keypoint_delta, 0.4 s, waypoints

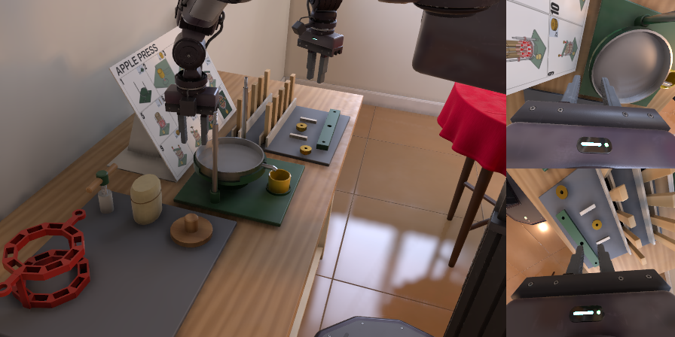R 191 484 1203, 0 100 0, -73 0 69, 24. L -108 548 955, 3 100 -1, 99 -3 -13, 36. Base. Camera 663, 3 55 84, 100 -5 0

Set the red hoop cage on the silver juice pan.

R500500500500500500500500500 L475485444499500528503500479 B500500500
